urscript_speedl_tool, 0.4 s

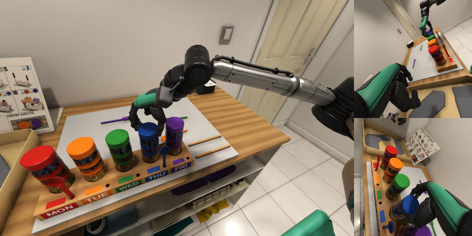R -68 272 291, -5 100 -1, -92 -4 38, 49, tips 15 14 124, 25 78 125, 6 78 124, -11 43 56, -22 42 51. L -528 229 164, 18 97 16, -69 24 -68, 16, tips 17 -25 106, 17 -68 108, 6 -43 74, -10 -40 66, -22 -39 59. Base. Head -23 31. Camera 441, 3 62 78, 100 -5 0

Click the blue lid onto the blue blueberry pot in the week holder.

speedl(in_tool([-0.002, 0.001, 0.021, 0.00, -0.01, 0.00]), a=5) # right
rq_move(165) # right
set_thumb([0.000, 0.000, 0.000]) # right
set_index([0.000, 0.000, 0.000]) # right
set_middle([0.000, 0.000, 0.000]) # right
set_ring([0.000, 0.000, 0.000]) # right
set_little([0.000, 0.000, 0.000]) # right
speedl(in_tool([0.000, 0.000, 0.000, 0.00, 0.00, 0.00]), a=5) # left
rq_move(213) # left
set_thumb([0.000, 0.000, 0.000]) # left
set_index([0.000, 0.000, 0.000]) # left
set_middle([0.000, 0.000, 0.000]) # left
set_ring([0.000, 0.000, 0.000]) # left
set_little([0.000, 0.000, 0.000]) # left
set_base([0.000, 0.000, 0.000])
set_head([0.00, 0.00])
